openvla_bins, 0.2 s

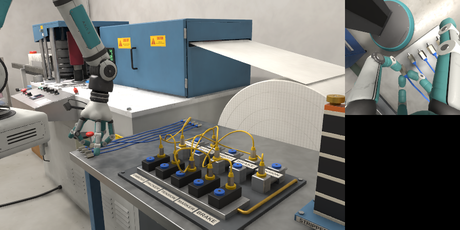R -264 102 968, -17 98 10, 76 6 64, 20, tips 0 -18 132, 106 -34 135, 12 14 133, -11 14 133, -106 -34 135. Base. Camera 1189, -3 -97 -26

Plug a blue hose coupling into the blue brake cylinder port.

128 128 128 128 128 128 9 128 128 128 125 129 129 128 128 128 128 128 128 130 129 129 128 128 128
